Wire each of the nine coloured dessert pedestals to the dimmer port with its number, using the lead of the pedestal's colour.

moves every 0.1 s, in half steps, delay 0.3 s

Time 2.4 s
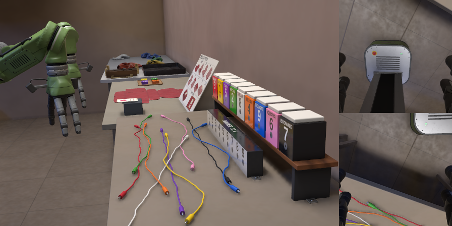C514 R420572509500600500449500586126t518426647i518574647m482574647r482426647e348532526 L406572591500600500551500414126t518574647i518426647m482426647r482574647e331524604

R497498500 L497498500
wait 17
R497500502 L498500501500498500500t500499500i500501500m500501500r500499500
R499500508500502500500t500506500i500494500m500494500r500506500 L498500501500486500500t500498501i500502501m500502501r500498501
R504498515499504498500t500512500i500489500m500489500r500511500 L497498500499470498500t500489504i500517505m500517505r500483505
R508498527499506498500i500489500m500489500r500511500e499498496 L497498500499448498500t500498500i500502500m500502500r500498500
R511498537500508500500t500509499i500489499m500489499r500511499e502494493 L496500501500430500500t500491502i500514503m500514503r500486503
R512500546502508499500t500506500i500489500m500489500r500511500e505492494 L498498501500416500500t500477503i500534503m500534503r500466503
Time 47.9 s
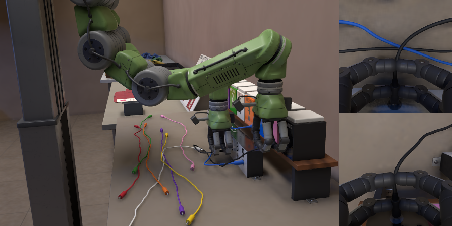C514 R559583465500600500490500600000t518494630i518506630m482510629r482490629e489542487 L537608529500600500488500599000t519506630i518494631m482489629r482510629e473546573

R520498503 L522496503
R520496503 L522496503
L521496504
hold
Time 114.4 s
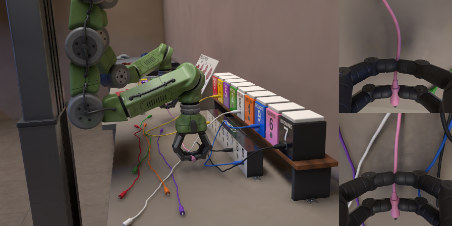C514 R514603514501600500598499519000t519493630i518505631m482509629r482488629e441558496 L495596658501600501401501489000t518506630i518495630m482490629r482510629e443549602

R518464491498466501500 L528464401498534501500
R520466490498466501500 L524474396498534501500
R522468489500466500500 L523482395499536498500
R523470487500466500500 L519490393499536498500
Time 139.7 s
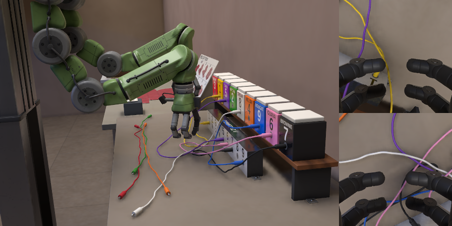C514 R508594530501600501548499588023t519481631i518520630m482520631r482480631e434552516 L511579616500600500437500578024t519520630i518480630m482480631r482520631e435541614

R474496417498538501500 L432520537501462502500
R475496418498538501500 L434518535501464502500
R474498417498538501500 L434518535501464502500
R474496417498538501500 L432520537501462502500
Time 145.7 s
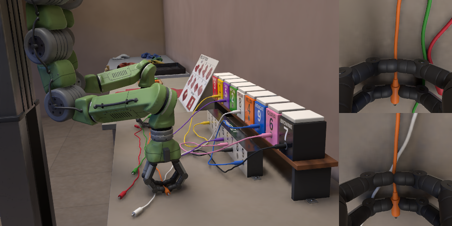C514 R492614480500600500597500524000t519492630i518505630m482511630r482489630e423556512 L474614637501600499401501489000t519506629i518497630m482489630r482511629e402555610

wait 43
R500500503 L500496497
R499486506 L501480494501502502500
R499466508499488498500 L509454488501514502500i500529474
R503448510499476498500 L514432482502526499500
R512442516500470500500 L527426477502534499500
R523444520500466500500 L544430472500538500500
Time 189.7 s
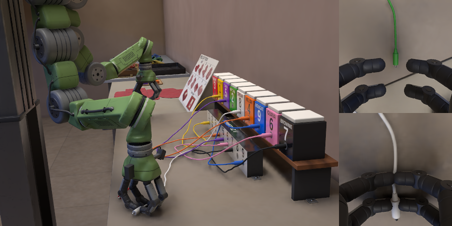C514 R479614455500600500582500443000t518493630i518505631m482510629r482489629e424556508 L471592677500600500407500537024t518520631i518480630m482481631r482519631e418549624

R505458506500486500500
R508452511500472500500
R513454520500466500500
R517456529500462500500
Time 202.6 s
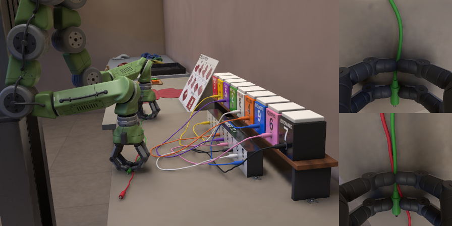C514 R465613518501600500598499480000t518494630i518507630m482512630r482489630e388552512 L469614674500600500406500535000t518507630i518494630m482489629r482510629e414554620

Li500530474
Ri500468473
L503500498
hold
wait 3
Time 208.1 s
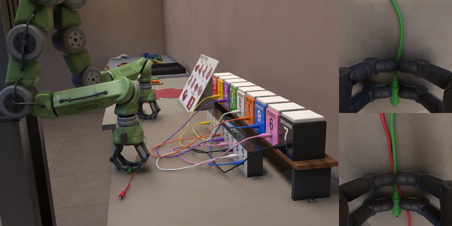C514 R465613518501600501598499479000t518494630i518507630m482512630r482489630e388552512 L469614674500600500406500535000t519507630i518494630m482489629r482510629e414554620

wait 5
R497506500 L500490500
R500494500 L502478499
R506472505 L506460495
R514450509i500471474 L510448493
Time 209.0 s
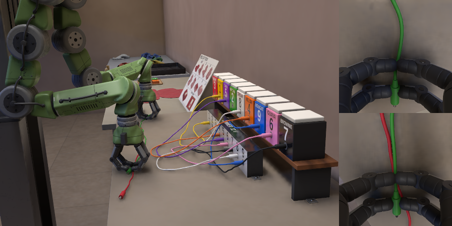C514 R465613518501600501598499479000t518494630i518507630m482512630r482489630e388552512 L469614674500600500406500535000t519507630i518494630m482489629r482510629e414554620

R514450509 L510450493
R512464509 L507464492
R506482505 L504480495
hold
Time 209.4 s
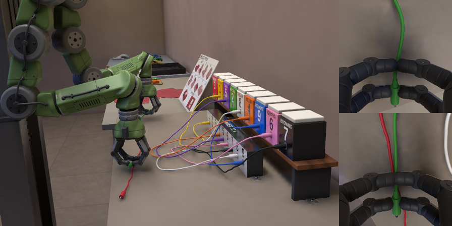C514 R467606520500600500598499480000t518496630i518504630m482512630r482489630e392553511 L471605673500600500406500535000t519507630i518494630m482489629r482510629e415553620

hold
R499500498
hold
hold
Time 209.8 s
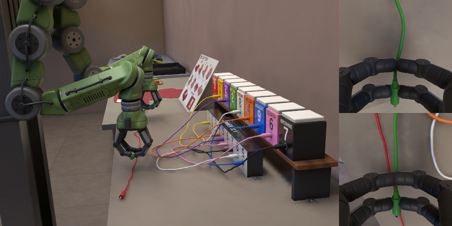C514 R469603521500600500598500480000t518496630i518505630m482512630r482489630e393553511 L472602672500600500406500535000t519507630i518494630m482489629r482510629e416552621

L497500500
hold
L497500500
hold
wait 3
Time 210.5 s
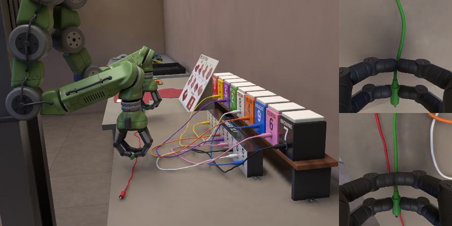C514 R469603520500600500598500480000t518496630i518505630m482512630r482489630e393553511 L472602672500600500406500535000t519507630i518494630m482489629r482510629e416552621

Rm500470476
hold
hold
hold
hold
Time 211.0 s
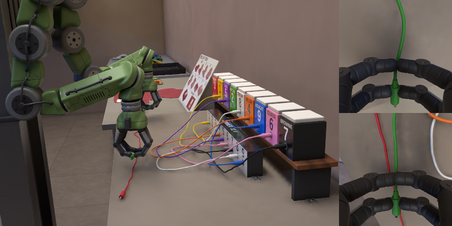C514 R469603520500600500598500480000t518496630i518505630m482511630r482489630e393553511 L472602672500600500406500535000t519507630i518494630m482489629r482510629e416552621

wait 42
R516492501500498500500 L507492492
R530486503500494500500 L521484484500502500500
R539482505500482500500 L538476474500510500500
R540482507500470500500 L552468466500516500500
R540482510500464500500 L560462459500520500500
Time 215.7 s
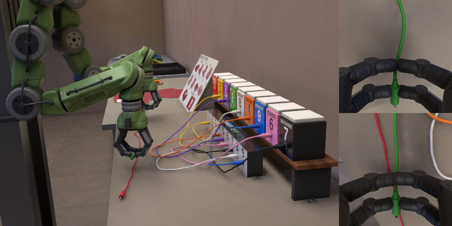C514 R471602521500600500598500481000t518496630i518505630m482511630r482489630e397554511 L473601671500600500406500535000t519507630i518494630m482489629r482510629e417552621

R538484514500462500500 L563460457499524498500
R538482516500460500500 L563460454499524498500
R537482519500460500500 L561460451499524498500
R537482519500462500500 L556464445500524500500
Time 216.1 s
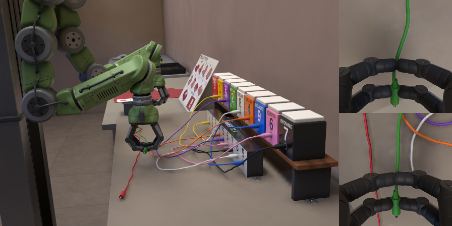C514 R480598523500600500600500503000t518496630i518505630m482511630r482489630e407556513 L485594664500600501411499546000t519507630i518494630m482489629r482510629e423550623

R537484522500462500500 L552468440500524500500
R535484523502462499500 L543474432499524498500
R534484522502462499500 L539478425499524498500
R533484523500462500500 L529484420499524498500
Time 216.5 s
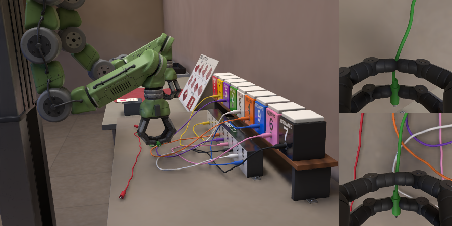C514 R488595527500600499595500532000t518496630i518505630m482511630r482489630e417556514 L498586653500600501421499561000t519507630i518494630m482489629r482510629e432546623

R534484525500462500500 L522490417499524498500
R535484526500462500500 L516496415499524498500
R535484526500460497500 L513498415499524498500
R534484525500462497500 L512498413500522500500
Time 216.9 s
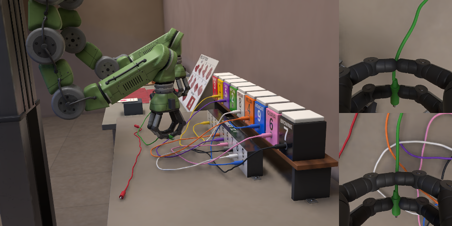C514 R496592533500600499582501557000t518496630i518505630m482511630r482489630e426555516 L506583637500600501434500575000t519507630i518494630m482489629r482510629e435544618

R534484525500462500500 L513498415500522500500
R534484525500462500500 L513500415499524498500
R535484526502462499500 L513502415499524498500
R534486525502462499500 L517510417499524498500
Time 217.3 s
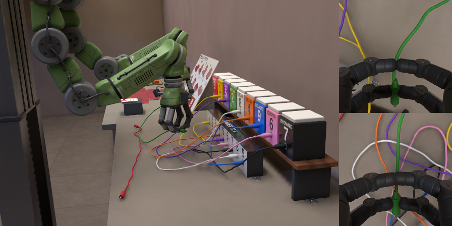C514 R504589538501600499562500578000t518496630i518505630m482511630r482489630e435552519 L510582618501600501447499585000t519507630i518494630m482489629r482510629e437544613

R534484525499460498500 L521520421499524498500
R535486523499462498500 L522534440499522498500
R538488524502462499500 L525550461499520498500
R538490524502462499500 L527564487499522498500
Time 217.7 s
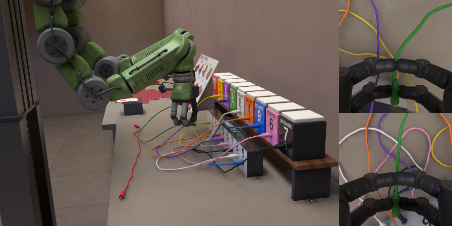C514 R512586544501600500537500593000t518496630i518505630m482511630r482489630e443549522 L514584600501600501464500593000t519507630i518494630m482489629r482510629e440544608

R537490522500462500500 L528572507499522498500
R536492518500464500500 L520566520499520498500
R534496515500468497500 L513554523499516498500
R530498510500480497500 L504538522
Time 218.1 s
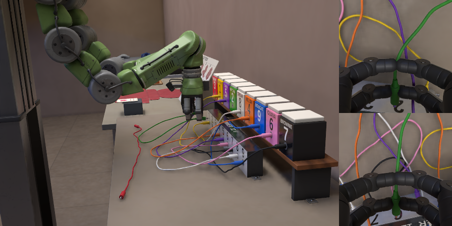C514 R520584549501600500509500600000t518496630i518505630m482511630r482489630e452546526 L520596593501600501480499598000t519507630i518494630m482489629r482510629e444545606

R526500508 L501522517
R515500503500498500500 L498510511
hold
Re496490498
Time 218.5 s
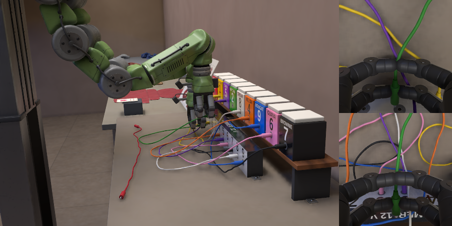C514 R528583552502600500489500599000t518496630i518505630m482511630r482489630e458543528 L523607597501600500489500599000t519507630i518494631m482489629r482510629e445546607

hold
hold
hold
hold
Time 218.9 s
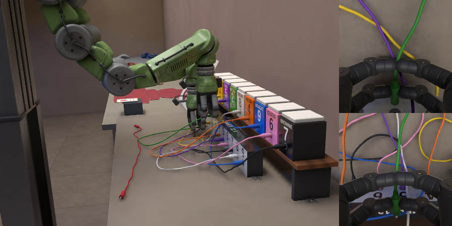C514 R529584552501600500489500599000t518496630i518505630m482511630r482489630e458542528 L523608598502600500489500599000t519507630i518494631m482489629r482510629e445546607

hold
hold
hold
hold
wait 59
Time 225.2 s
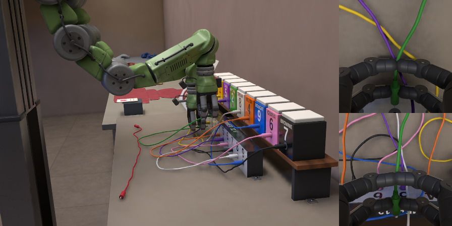C514 R529584552501600500489500599000t518496630i518505630m482511630r482489630e458542528 L523607598502600500489500599000t518507630i518495630m482489629r482510629e445546607

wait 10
L503500500
L508500501500502503500
L512500503
L514500502
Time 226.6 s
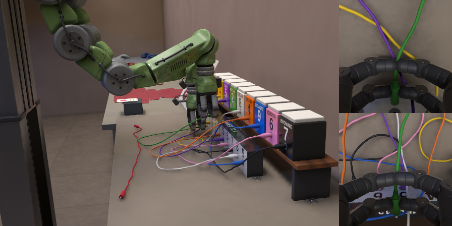C514 R529584552501600500489500599000t518496630i518505630m482511630r482489630e458542528 L523608598502600500489500599000t519507630i518495631m482489629r482510629e445546607

L512500503
L511498502500500500500
L510496500
L510496500
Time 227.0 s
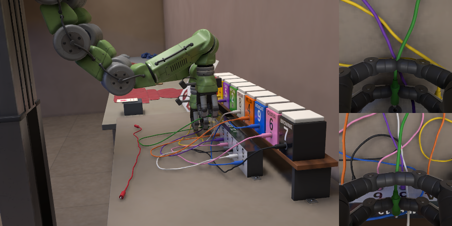C514 R529584552501600500489500599000t518496630i518505630m482511630r482489630e458542528 L527608599500600500489500599000t519507630i518495631m482489629r482510629e449544607

L511496502
L512494503m500528478
L514494502
L518496501
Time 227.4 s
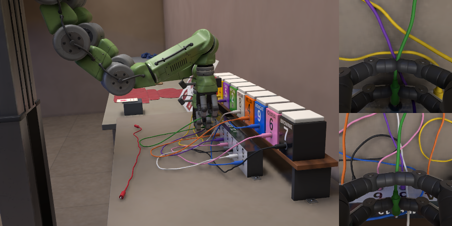C514 R529583552501600500489500599000t518496630i518505630m482511630r482489630e458542528 L528608599500600500489500599000t519507630i518495631m482490629r482510629e452542607

L520496503
L520494503
Lr500472479
L517494502
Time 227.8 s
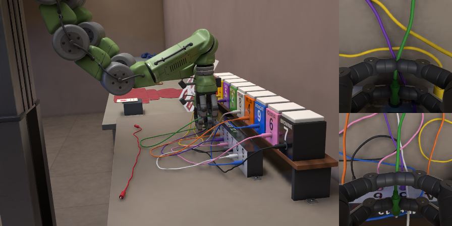C514 R529583552501600500489500599000t518496630i518505630m482511630r482489630e458542528 L530608599499600500489500599000t519507630i518495631m482490629r482510629e454541607

hold
hold
hold
hold
L506496501
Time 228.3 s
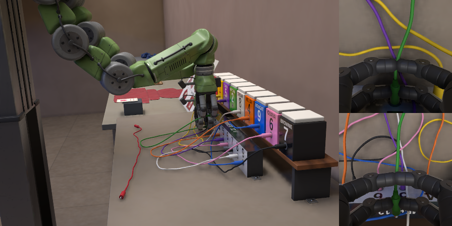C514 R529583552502600500489500599000t518496630i518505630m482511630r482489630e458542528 L530608599500600500489500599000t519507630i518495630m482490629r482510629e454541607

L494496499
L494498499
Lr500472478
hold
hold
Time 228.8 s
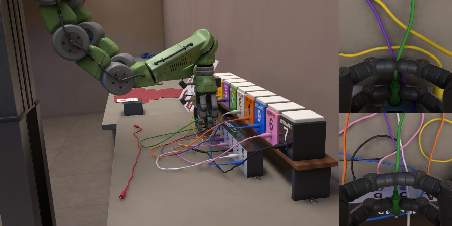C514 R530584552501600500489500599000t518496630i518505630m482511630r482489630e459542528 L530608599500600500489500599000t519507630i518495630m482490629r482510629e452542607

hold
hold
hold
hold
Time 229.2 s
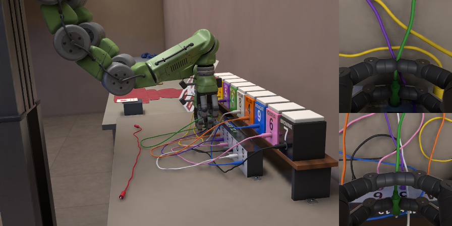C514 R529584552501600500489500599000t518496630i518505630m482511630r482489630e458542528 L530608599500600500489500599000t519507630i518495631m482490629r482510629e452542607

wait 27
L500498500t500481484i500529474m500528479r500472479
L503498500t500488490i500519484m500519487r500481487
Lt500502497i500500495m500503497r500497497
L503496500t500512501i500487500m500492502r500508502
Lt500513501i500484501m500490502r500510502
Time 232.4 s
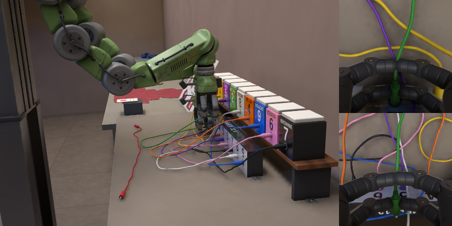C514 R529584552501600500489500599000t518496630i518505630m482511630r482489630e458542528 L530608599500600500489500599000t519507630i518495630m482490629r482510629e453542607

L500494500t500513502i500484502m500490502r500510502
L493484500t500504500i500493501m500495501r500506501
L487470500500498500500i500499500m500499500r500501500
L474458499500492500500t500498500
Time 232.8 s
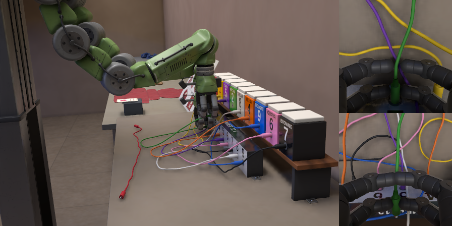C514 R529584552501600500489500599000t518496630i518505630m482511630r482489630e458542528 L530607599500600500489500599018t518518631i518484630m482483630r482517630e453541607

L463456498500484500500
L457462500500474500500
R498498501 L454468500500464500500
R503498513 L453472501500460503500
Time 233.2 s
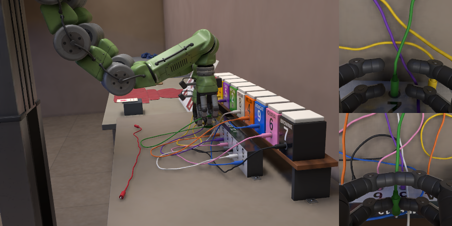C514 R529584552501600500489500599000t518496630i518505630m482511630r482489630e458542528 L527601599501600500486500599024t518520631i518480630m482480631r482520631e448543608

R506496531 L451476502500460503500
R508496554 L449480506501462502500
R513494573 L447482510500462500500
R519494584 L448484514498460501500
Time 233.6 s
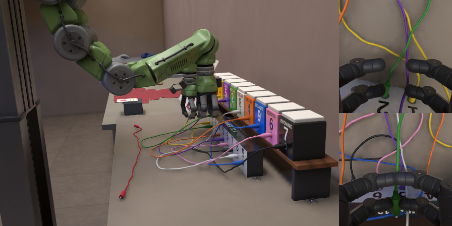C514 R530584554501600500489500599000t518496630i518505630m482511630r482489630e459541530 L517594599500600500461500592023t518520631i518480630m482480631r482520631e440546608

R523494586 L449488519500460503500
R526498573 L451492522501462502500
R530500555 L453494524501462502500
R528500534 L454496525501462502500
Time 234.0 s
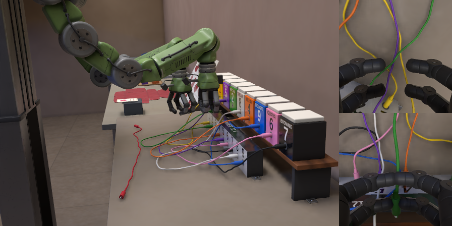C514 R533583570501600499489501599000t518496630i518505630m482511630r482489630e466535539 L506590601501600499436501576023t518520631i518480630m482480631r482520631e431549610

R522500516 L453498528500460500500
R510500503 L455500530500460500500
R502498499 L456500531501462502500
L457500533501462502500
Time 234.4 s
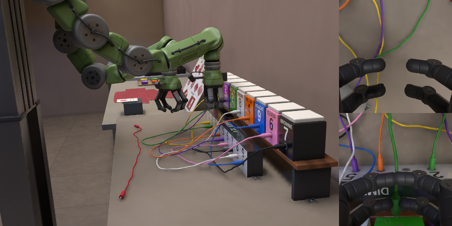C514 R540583581501600499489501599000t518496630i518505630m482511630r482489630e472529544 L497589607501600500416500555023t518520631i518480630m482480631r482520631e421551611

L457502533500462500500
L457504533500462500500
L457504533501462502500
L457502533501460502500
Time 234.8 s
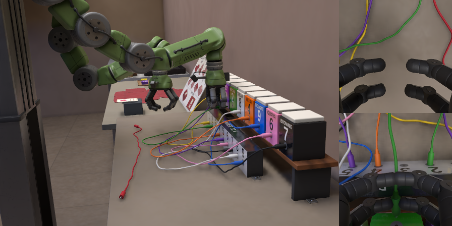C514 R541583582501600500489500599000t518496630i518505630m482511630r482489630e472528544 L487590614500600500404500528023t518520631i518480630m482480631r482520631e413552612

L459502532500460500500
L457504533500462500500
L458502534501462502500
L457502533501462502500
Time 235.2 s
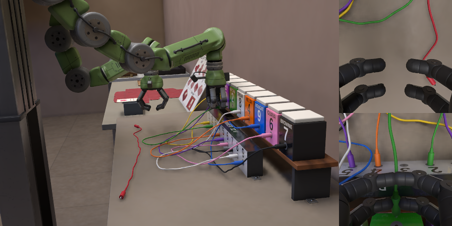C514 R541583582501600500489500599000t518496630i518505630m482511630r482489630e472529544 L478590621500600500400500499023t518520631i518480630m482480631r482520631e404553612

L459502532500462500500
L459504532500462500500
L460502530501464502500
L467502525501470502500
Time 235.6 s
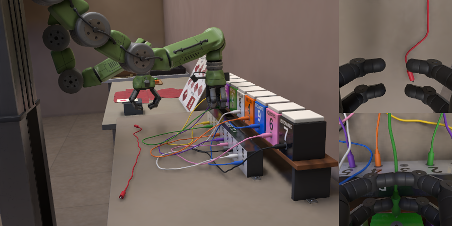C514 R541583582501600500489500599000t518496630i518505630m482511630r482489630e472528544 L469591628500600500404500471023t518520631i518480630m482480631r482520631e397553610

L477502515501480502500
L488500507502490499500
hold
hold
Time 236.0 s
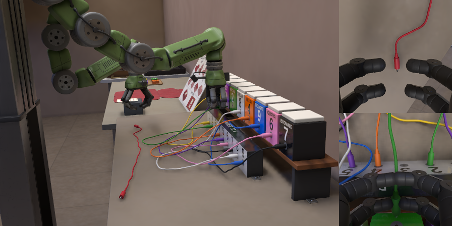C514 R541583582501600500489500599000t518496630i518505630m482511630r482489630e472528544 L462592635500600499414500448023t518520631i518480630m482480631r482520631e394553607

L499498498501500502500
hold
hold
L499500498
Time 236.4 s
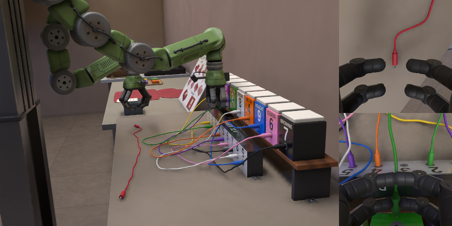C514 R541583582501600500489500599000t518496630i518505630m482511630r482489630e472528544 L461592635500600500416500446023t518520631i518480630m482480631r482520631e393553606

hold
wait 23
R504498499
R510496500500498500500
R514496499501498502500
